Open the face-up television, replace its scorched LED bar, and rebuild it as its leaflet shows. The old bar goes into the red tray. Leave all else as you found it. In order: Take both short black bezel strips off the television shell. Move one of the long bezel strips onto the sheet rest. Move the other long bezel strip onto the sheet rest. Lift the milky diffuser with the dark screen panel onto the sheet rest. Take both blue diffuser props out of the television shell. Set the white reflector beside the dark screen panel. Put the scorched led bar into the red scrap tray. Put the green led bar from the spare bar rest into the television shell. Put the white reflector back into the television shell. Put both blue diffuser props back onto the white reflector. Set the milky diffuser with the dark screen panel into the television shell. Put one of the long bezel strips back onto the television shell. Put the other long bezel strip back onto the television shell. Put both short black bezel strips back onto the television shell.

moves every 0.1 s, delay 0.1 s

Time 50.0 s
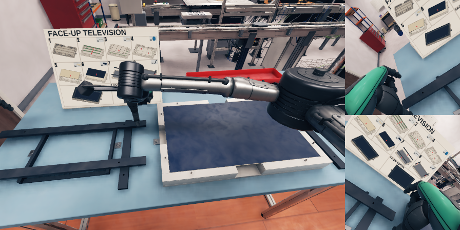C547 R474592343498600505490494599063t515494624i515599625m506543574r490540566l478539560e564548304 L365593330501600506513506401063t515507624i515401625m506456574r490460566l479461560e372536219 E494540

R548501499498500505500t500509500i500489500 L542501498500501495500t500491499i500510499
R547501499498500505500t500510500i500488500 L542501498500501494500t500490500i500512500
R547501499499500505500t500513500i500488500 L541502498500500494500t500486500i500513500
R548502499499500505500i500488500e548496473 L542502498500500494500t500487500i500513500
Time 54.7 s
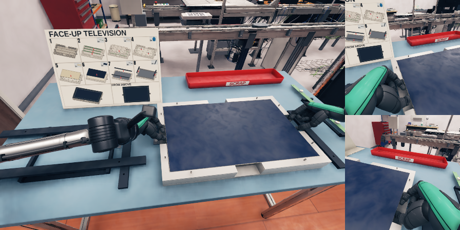C547 R612606340446584494490500599008t515530624i516563625m506544574r490540566l479539560e627538243 L491606326555583505511499401008t511470625i515438625m507456574r490460566l478461559e390559265 E494540

R493501499 L509501501t508499500
R493500498 L506500499t508497499
R494501499 Lt507498500
L505498500
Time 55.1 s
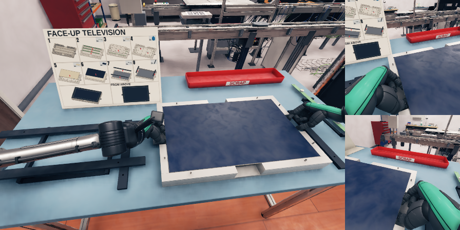C547 R610607339447584495490500600008t513531624i515564625m506544574r490540566l479539560e627537242 L494608326554584506513499401008t512470624i515437625m507456574r490460566l478461559e393561266 E494540

Ri500499500
Lt503499500
R494497500t503500501 L505494499
R494490500 L505487499t504499500
R493478500 L504474499e499484506
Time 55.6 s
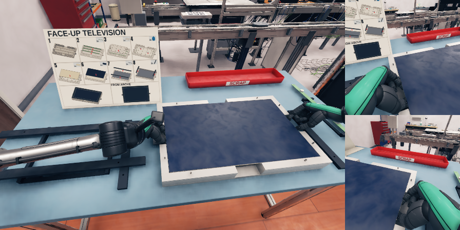C547 R610607339447584495491500600008t513530624i515564626m506544574r490540566l479539560e627537241 L494608326554584506513499401008t513470624i515437625m507456574r490460566l478461559e393561266 E494540

R492465499t504500500 L503461499t504499500e497478507
R479465497 L489462497e488477496
R458479494 L468476493t505500500e475479476
R440492492t505500500e501499490 L451490491e468480460
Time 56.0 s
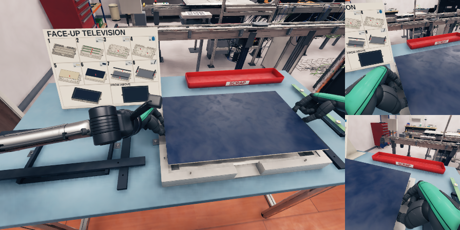C547 R605594339446584495491500600008t513531625i515564626m506544574r490540566l479539560e627534236 L490595326554584507513500401008t514469624i515436625m507456574r490460566l478461559e386552263 E494540

R434497491i500498499 L445496491
R434499491 L445499491500502500500t505500500
R436501490t505499500 L446498491
R436501491i500499500 L447498490499501500500
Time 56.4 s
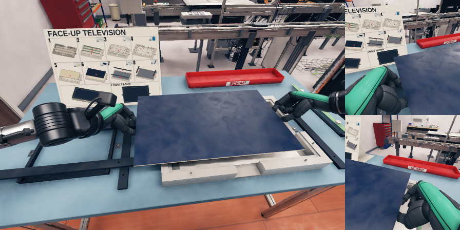C547 R585593336447584495491500600008t514531624i515563625m506544575r490540566l479539560e628534234 L469594323554584507513500401008t514469624i515436625m507456574r490460566l478461559e377547247 E494540

R436500491t505500500 L447498490499501500500
R435500490t505500500 L446499490
R435499490499499500500 L446499491i500502500
R435499491t505500500 L446499491t505500500
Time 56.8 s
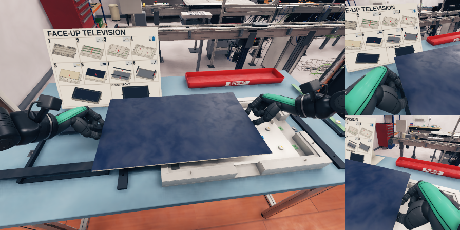C547 R558593333447584494490501600008t515530624i515563625m506544575r490540566l479539560e627535241 L442593319554584506514499401008t515469624i515436625m507456574r490460566l478461559e371538221 E494540

R436500491 L447498491
R436500490 L448498492500502500500
R436499490t506500500i500499500 L447497492e503495476
R435499490i500500501e483516544 L447498492500501499500
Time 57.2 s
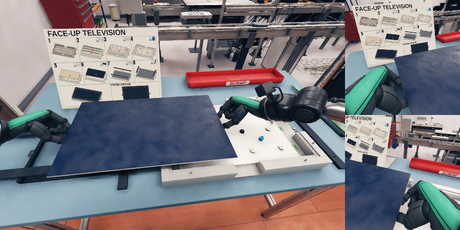C547 R534594330447585493491502600008t515530624i515563625m506544575r490540566l479539560e624542254 L418593316553584506513499401008t515470624i515437626m507456574r490460566l478461559e372534209 E494540

R435499490i500500501e477516548 L447498492t504500501
R435498490i500499500 L447498492
R436500490i500499499 L447498492
R436499490500499501500 L447497493t504499500
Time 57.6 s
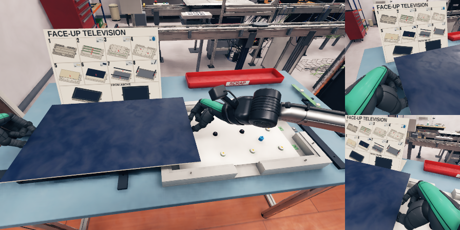C547 R510594327447585493491502600008t515530624i515563626m506544574r490540566l479539560e614549273 L393593312554584506514498401009t515470625i515437626m507456574r490460566l478461559e373534204 E494540

R436499490 L447498493
R436499490t506500501e450515543 L447498493
R436500490e446512539 L447499493
R443509490e449514530 L454509495i501502500
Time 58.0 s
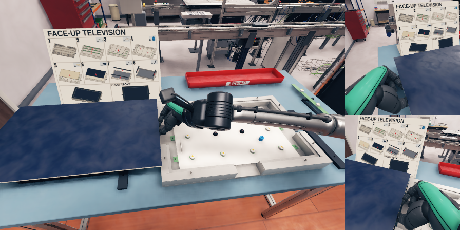C547 R485594324447584493490502600008t515530624i515563625m506544575r490540566l479539560e595556289 L369593309553584506515498401008t515470625i515437626m507456574r490460566l478461559e373535206 E494540

R456525492 L467525496
R472536494t506501500 L483536498
R485535496 L496535500
R493528497500499501500 L504528502
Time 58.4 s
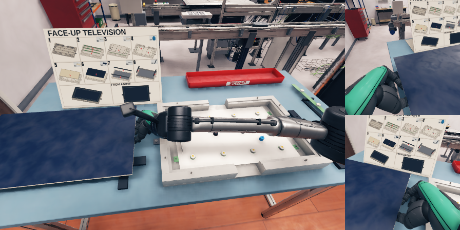C547 R471604322447585493490502599008t515530625i515563625m506544575r490540566l479539560e585564292 L355604306553584506514497401008t515470625i515437626m507456574r490460566l478461559e372537214 E494540

R496520497 L507520501
R496511497 L506511501t503499499i501502499
Ri500499500
R496501498 L505500502
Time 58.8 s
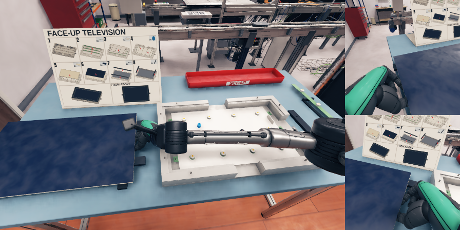C547 R471612322447584493490502599008t515531625i515563625m506544575r490540566l479539560e584567291 L354612306553585505514497401008t515470624i515437625m507456574r490460566l478461559e371538216 E494540

Re496496504
Lt502500500
Lt501500500r500500499
Lm499500499r500500498l501500499
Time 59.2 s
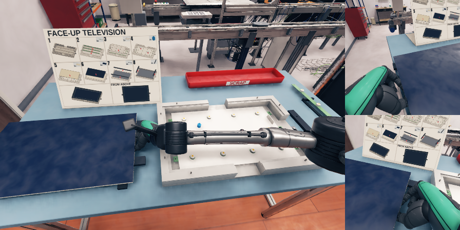C547 R471612322447584493490502599008t515531625i515563625m506544575r490540566l479539560e584566292 L354612306553585506514498401007t515469624i515438625m507456574r490460566l478461559e371538216 E494540

R498501498t506498500i500502500 L503499502t501501500i500499500
R501501499i500503500 L500499501t501502500i500498500r500500499
R505501501t505497500 L497499500t501503501i500496501m500500501r500500501l500500501
R507501502i500503500 L493500499500500500500
R507497502 L492496499t500503501i499495501
